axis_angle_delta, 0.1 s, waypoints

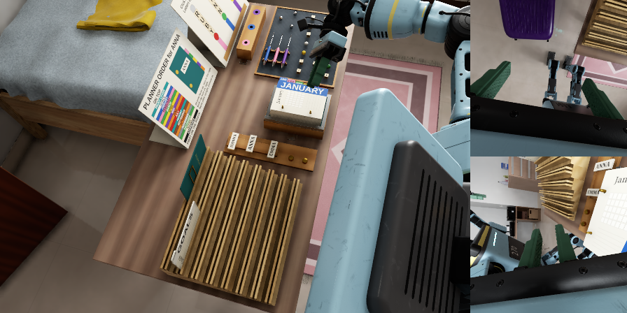R 405 -482 199, 14 93 -34, 38 -37 -85, 22. L 370 224 389, 0 0 -100, 0 -100 0, 110. Base. Camera 356 151 1036, 20 -40 -89, -95 -29 -9

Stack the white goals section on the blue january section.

right position: 7.5 15.0 4.1; rotation: -0.54 -0.54 0.65 32.0
left position: 0.0 0.0 0.0; rotation: -0.90 -0.43 -0.03 0.1
base: 0.0 0.0 0.0
